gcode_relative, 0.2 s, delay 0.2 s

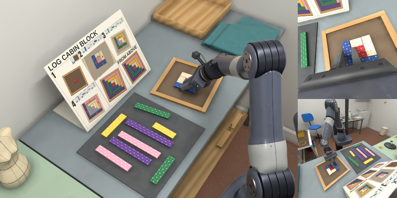R 549 -261 32, 62 15 -77, 24 -97 0, 26. Base. Camera 9 586 1083, 43 -49 -75, -76 -64 -2

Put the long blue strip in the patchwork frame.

G91 G1 X-0.1 Y-0.1 Z0.4 A0.0 B0.0 C-0.2 S37.0
